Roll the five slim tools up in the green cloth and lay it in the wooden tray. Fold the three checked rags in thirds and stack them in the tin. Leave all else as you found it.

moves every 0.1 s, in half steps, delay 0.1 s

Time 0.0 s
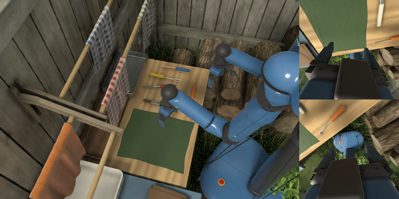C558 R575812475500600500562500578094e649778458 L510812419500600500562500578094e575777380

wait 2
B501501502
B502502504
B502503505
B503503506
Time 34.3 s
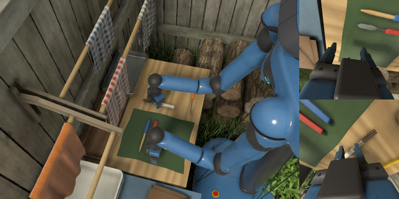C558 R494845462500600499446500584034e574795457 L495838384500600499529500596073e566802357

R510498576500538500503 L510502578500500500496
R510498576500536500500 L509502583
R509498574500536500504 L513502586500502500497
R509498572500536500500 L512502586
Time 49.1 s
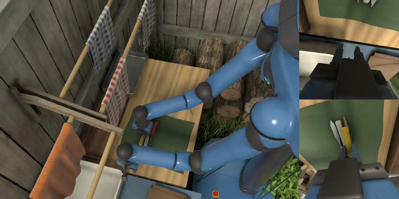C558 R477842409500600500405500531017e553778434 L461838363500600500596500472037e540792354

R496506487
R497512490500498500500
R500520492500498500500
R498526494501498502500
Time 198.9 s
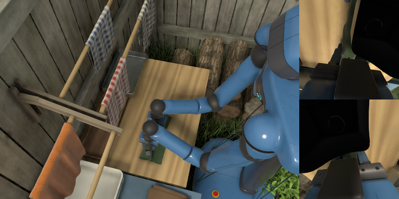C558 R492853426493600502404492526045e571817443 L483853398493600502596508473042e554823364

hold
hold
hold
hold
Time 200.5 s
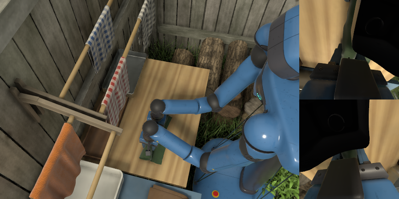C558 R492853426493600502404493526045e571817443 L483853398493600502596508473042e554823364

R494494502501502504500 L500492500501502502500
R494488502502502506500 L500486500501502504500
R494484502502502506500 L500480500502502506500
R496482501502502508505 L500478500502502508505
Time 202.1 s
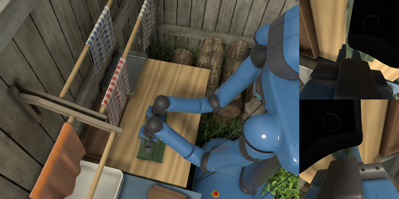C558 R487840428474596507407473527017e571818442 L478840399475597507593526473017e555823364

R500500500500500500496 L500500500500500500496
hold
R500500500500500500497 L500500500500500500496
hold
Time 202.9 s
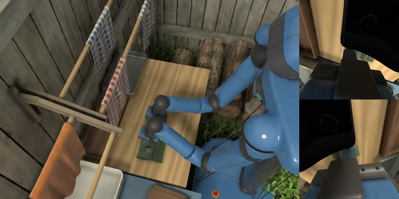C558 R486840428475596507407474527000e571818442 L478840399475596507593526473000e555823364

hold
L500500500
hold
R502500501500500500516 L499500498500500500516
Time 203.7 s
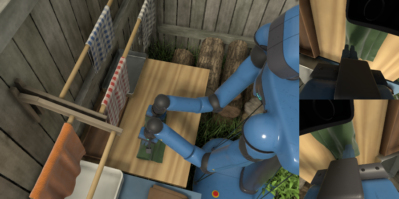C558 R487840430474596507407473527005e572818443 L478840397475596507593526473020e555823363

R513500538500500500535 L495500468
R514502540500500500537 L496500466500500500521
R512502540 L496502466
R511500538499500498523 L495502468500500500517
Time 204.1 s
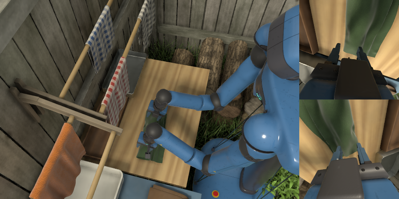C558 R490840438474596507407473527062e575820447 L477840390475596508593526473063e556824360

R510500535 L495500470
R508500527500500500517 L497500474500500500517
R508500519 L499500482
R505500511 L499500490
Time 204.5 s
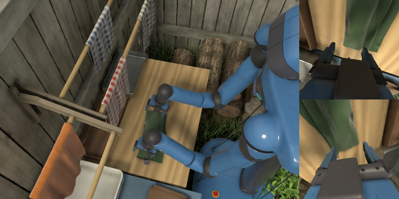C558 R492840445475597507407474527094e577821449 L476841384475596508593526473094e556824358

R502500506
hold
hold
hold
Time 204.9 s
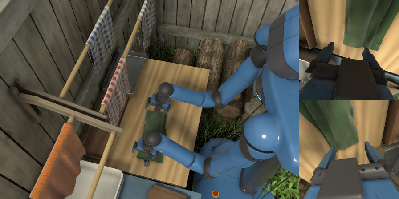C558 R492841446475597507407474527094e577821449 L476841383475596508593526473094e556824358

hold
hold
R499498498
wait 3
R498504501499500496500 L500504500499500498500
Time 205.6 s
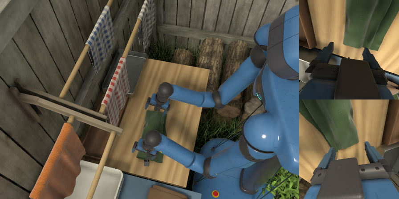C558 R492840446475597507407474527094e577821449 L476841383475596508593526473094e556824358

R496510501498500492500 L502510499498500494500
R494516500497500488500 L502516499498500492500
R492520500496500485500 L502520499497500490500
R492522500496500485500 L502520499497500490500
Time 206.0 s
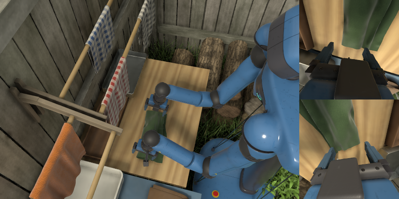C558 R491844446483599504405483527094e573819450 L476844383480598506594521472094e555824358

R494520500496500487500 L502520499497500490500
R496518501497500488500 L502520499497500490500
R498518501497500490500 L502518499498500492500
R500518500498500492500 L502516499498500492500
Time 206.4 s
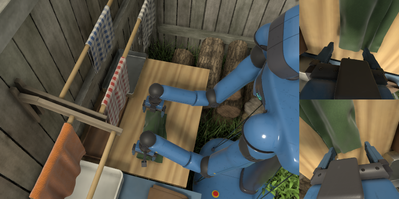C558 R489848446493600502404492527094e569817450 L476848383487599504595514472094e553823359

R500518500498500494500 L502518499498500492500
R500518500498500494500 L502518499498500492500
R500516500498500494500 L500514500498500492500
R500510500 L500510500498500494500
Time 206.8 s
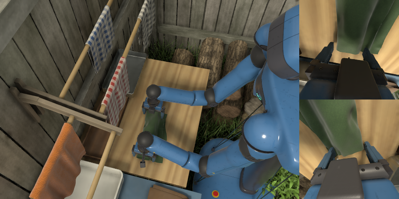C558 R489852446497600501404497528094e568816450 L477852383492600503596508472094e552823359

R500508500 L500508500
R500506500500500500500 L500504500499500498500
hold
hold
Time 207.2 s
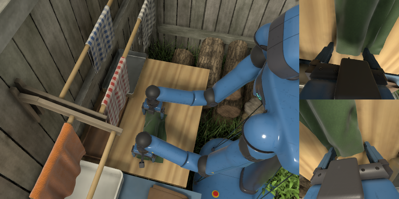C558 R489853446498600500404498528094e567816450 L477853383495600502596505472094e551822359

R502500499500500500488 L500500500500500500488
hold
hold
R500500500 L500500500
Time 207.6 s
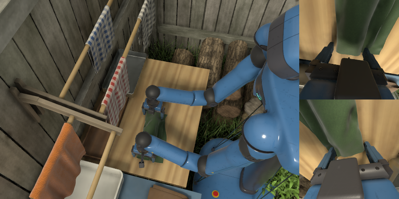C558 R489853446498600500404498528090e567816450 L476853383495600502596505472089e551822360

hold
hold
R500500500500500500490 L500500500500500500488
R500500500500500500490
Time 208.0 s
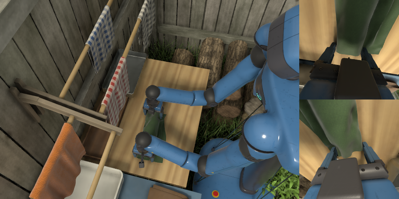C558 R489853446498600500404498528072e567816450 L476853383495600502596505472070e551822359

R500500500500500500497
L498500501
R502500499500500500490 L498500501500500500490
hold
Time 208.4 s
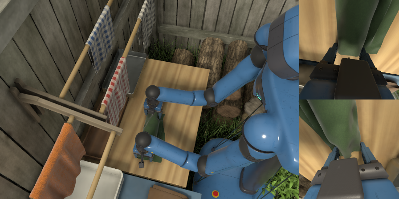C558 R490853446498600500404498528059e567816450 L476853383495600502596505472060e551822360

L501500502500500500497
hold
L500500500
hold
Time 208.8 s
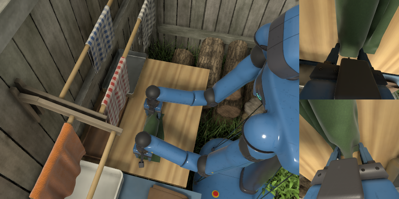C558 R490853446498600500404498528059e568816450 L476853383495600502596505472057e551822360

hold
hold
L500500500500500500503
hold
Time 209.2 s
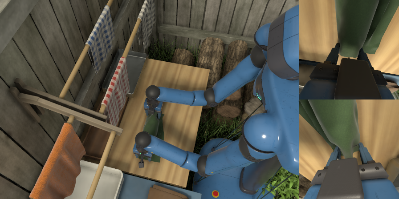C558 R490853446498600500404498528059e568816450 L476854383495600502596505472057e551822360

hold
hold
L500500500501500502503
L500500500501500502497
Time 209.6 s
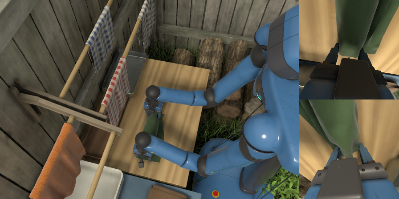C558 R490853446498600500404498528059e568816450 L476854383495600502596505472060e551822360

hold
hold
L500500500500500500509
hold
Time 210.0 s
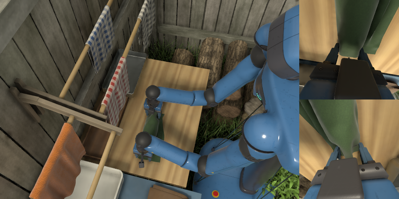C558 R490853446498600500404498528059e568816450 L476854383494600502596506472057e551822359

hold
hold
hold
hold
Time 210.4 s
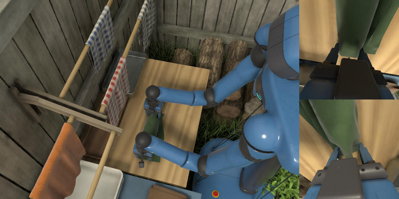C558 R490853446498600500404498528059e568816450 L476854383494600502596506472059e551822360

hold
hold
hold
hold
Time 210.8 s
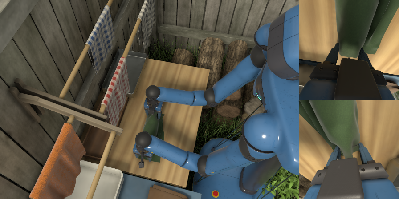C558 R490853446498600500404498528059e568816450 L476854383494600502596506472059e551822360

hold
hold
hold
hold
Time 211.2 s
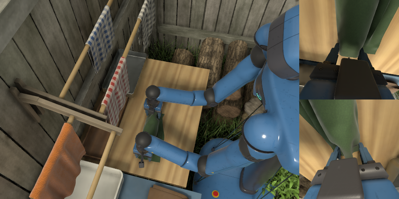C558 R490853446498600500404498528059e568816450 L476854383494600502596506472059e551822360

hold
hold
hold
hold
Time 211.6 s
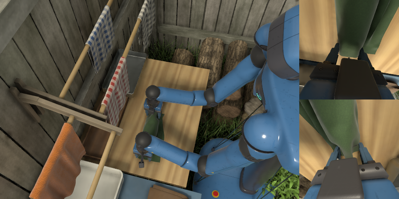C558 R490853446498600500404498528059e568816450 L476854383494600502596506472059e551822360

hold
hold
hold
hold
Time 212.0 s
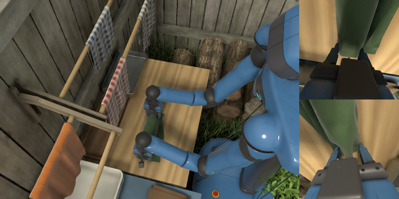C558 R490853446498600500404498528059e568816450 L476854383494600502596506472059e551822360

hold
hold
hold
hold
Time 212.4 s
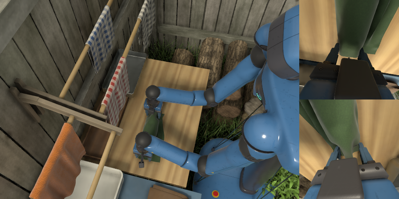C558 R490853446498600500404498528059e568816450 L476854383494600502596506472059e551822360

hold
hold
hold
hold
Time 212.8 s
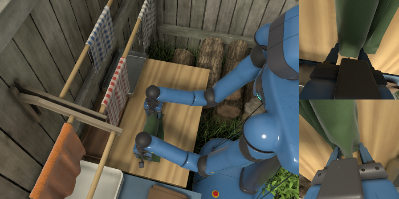C558 R490853446498600500404498528059e568816450 L476854383494600502596506472059e551822360

hold
hold
hold
hold
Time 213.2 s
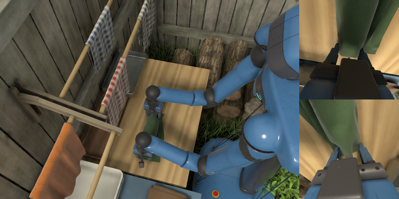C558 R490853446498600500404498528059e568816450 L476854383494600502596506472059e551822360

R502500499500500500490 L500500500500500500490
R502500499500500500490 L500500500500500500490
R502500499500500500490 L500500500500500500490
hold
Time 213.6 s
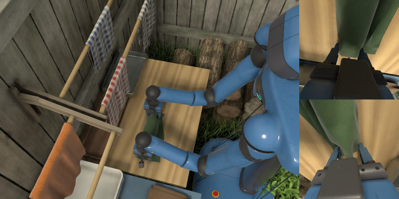C558 R490853446499600500404498528059e568816450 L476854383495600502596506472054e551822360

R500500500500500500494 L500500500500500500497
hold
hold
hold
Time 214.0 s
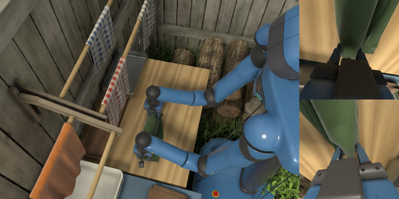C558 R490853446499600500404499528046e568816450 L476854383495600502596506472046e551822360

R500500500501500502490 L500500500500500500490
hold
R502500499500500500497 L501500502498500501497
hold
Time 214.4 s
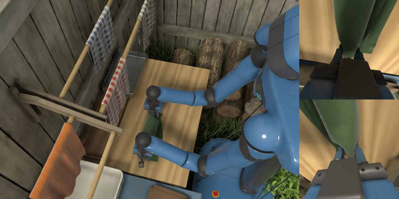C558 R490853446498600500404498528034e568816450 L476854383495600501596506472033e551822360

hold
hold
R500500500500500500490 L500498500500500500490
hold
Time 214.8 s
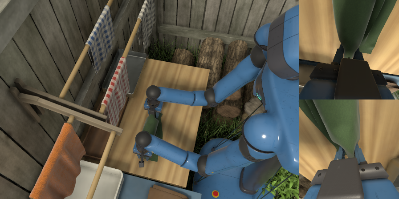C558 R490853446498600500404498528024e568816450 L476854384495600501596506472023e551822360

R502500499 L498500501
hold
R500500500500500500490 L500500500500500500490
R500500500500500500490
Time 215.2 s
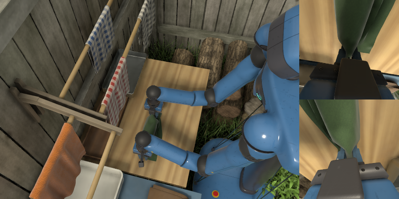C558 R490853446498600500404498528014e568817450 L476854384495600501596506472014e551822360

R500502500500500500497 L500500500500500500497
hold
hold
hold
R500500500502500499494 L499500498500498500494
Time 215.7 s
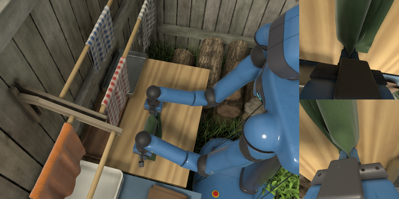C558 R490853446498600500404498528012e568816450 L476854384495600501596506472011e551822360

R500500500502500499494 L499500498500500500494
L500500500500500500500
L500500500
hold
